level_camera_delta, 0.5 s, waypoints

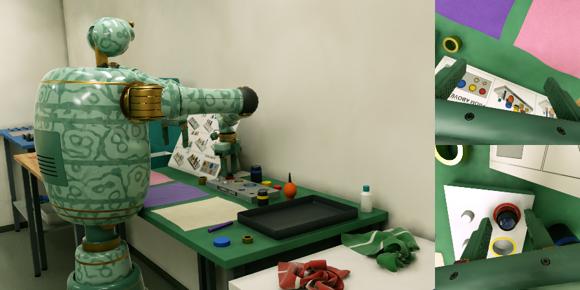R 21 438 1870, 0 100 0, 63 0 78, 47. L -185 332 1975, 1 100 0, -69 1 72, 110. Base. Camera 1336, -1 17 98, 100 5 0

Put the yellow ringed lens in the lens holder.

R500476500500500500503 L500500500 B500500500
